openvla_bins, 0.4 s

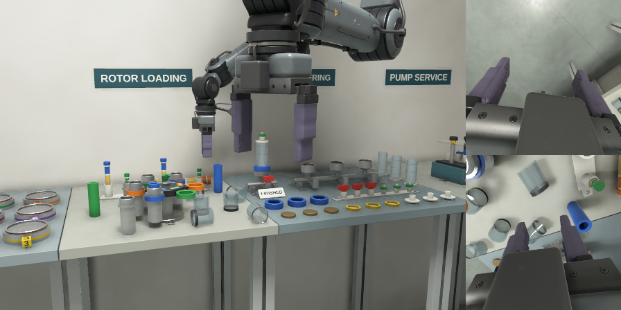R -85 -10 1395, 0 98 18, -12 -17 98, 48. L 52 -11 583, 0 98 18, -72 -12 68, 94. Base. Camera 394, 0 -98 -18

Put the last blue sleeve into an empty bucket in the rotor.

152 132 185 128 156 133 130 128 128 128 128 128 128 255 128 128 128
